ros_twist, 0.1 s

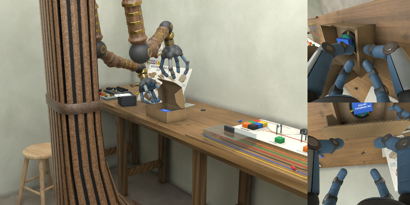R 559 50 278, 24 -2 -97, 73 66 17, 97, tips 0 -58 179, 59 0 179, 0 58 179, -58 0 179. L 484 189 80, -4 -71 -71, -67 54 -50, 38, tips 0 28 179, 28 0 179, 0 -29 179, -28 0 179. Base. Camera -645 -1663 594, 51 83 -23, 85 -52 -1

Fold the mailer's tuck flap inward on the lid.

right_twist: {linear: {x: -0.054, y: 0.042, z: 0.001}, angular: {x: -0.04, y: -0.03, z: 0.21}}
right_gripper: {position: 0.086}
right_thumb: {thumb_x: 0.000, thumb_y: 0.015, thumb_z: 0.000}
right_index: {index_x: -0.014, index_y: 0.000, index_z: 0.000}
right_middle: {middle_x: 0.000, middle_y: 0.000, middle_z: 0.000}
right_ring: {ring_x: 0.010, ring_y: 0.000, ring_z: 0.000}
left_twist: {linear: {x: -0.039, y: 0.029, z: -0.004}, angular: {x: 0.00, y: 0.00, z: 0.18}}
left_gripper: {position: 0.037}
left_thumb: {thumb_x: 0.000, thumb_y: 0.000, thumb_z: 0.000}
left_index: {index_x: 0.000, index_y: 0.000, index_z: 0.000}
left_middle: {middle_x: 0.000, middle_y: 0.000, middle_z: 0.000}
left_ring: {ring_x: 0.000, ring_y: 0.000, ring_z: 0.000}
cmd_vel: {linear: {x: 0.000, y: 0.000}, angular: {z: 0.00}}
